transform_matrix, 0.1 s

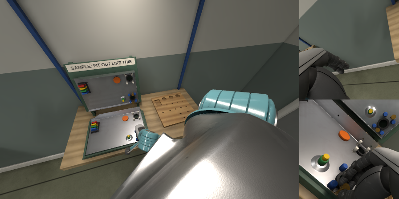R 286 -213 55, 2 4 -100, 83 -55 0, 6, tips 14 35 124, 25 56 125, 6 58 125. L 361 302 255, 0 0 -100, -100 0 0, 96, tips 15 12 123, 21 -106 124, 4 -106 125. Base. Head -50 46. Camera 83 -61 633, 45 -53 -72, -76 -65 0
right matrix: 0.553 0.833 0.025 0.286 0.832 -0.553 0.037 -0.213 0.044 0.000 -0.999 0.055; gripper: 0.006; thumb: 0.014 0.035 0.124; index: 0.025 0.056 0.125; middle: 0.006 0.058 0.125
left matrix: -0.001 -1.000 -0.002 0.361 -1.000 0.001 -0.001 0.302 0.001 0.002 -1.000 0.255; gripper: 0.096; thumb: 0.015 0.012 0.123; index: 0.021 -0.106 0.124; middle: 0.004 -0.106 0.125
base: 0.000 0.000 0.000
head: -0.869 0.804

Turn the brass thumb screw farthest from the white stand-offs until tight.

right matrix: 0.857 0.514 0.016 0.287 0.514 -0.858 0.025 -0.211 0.027 -0.013 -1.000 0.055; gripper: 0.000; thumb: 0.019 0.053 0.118; index: 0.022 0.048 0.122; middle: 0.005 0.049 0.122
left matrix: -0.001 -1.000 -0.003 0.362 -1.000 0.001 -0.001 0.302 0.001 0.003 -1.000 0.255
